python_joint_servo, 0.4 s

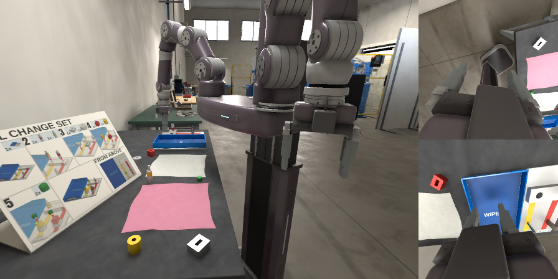R joints 72 36 24 106 -2 13 -49, 164 -526 965, 0 -2 -100, -36 -93 2, 45. L joints 66 1 25 141 0 12 -27, 141 373 1070, 1 1 -100, 64 -77 0, 94. Torso joints 840. Base. Camera 501 594 1236, -47 -83 -29, -87 49 1
right.servo_j([1.264, 0.630, 0.410, 1.852, -0.038, 0.233, -0.856])
right.gripper.move(0.045)
left.servo_j([1.160, 0.025, 0.432, 2.462, 0.008, 0.211, -0.474])
left.gripper.move(0.094)
torso.move(0.840)
base.move(0.000, 0.000, 0.000)

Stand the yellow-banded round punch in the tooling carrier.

right.servo_j([0.996, 0.546, 0.509, 2.035, -0.149, 0.045, -0.461])
left.servo_j([1.161, 0.005, 0.473, 2.437, 0.011, 0.217, -0.478])
torso.move(0.842)
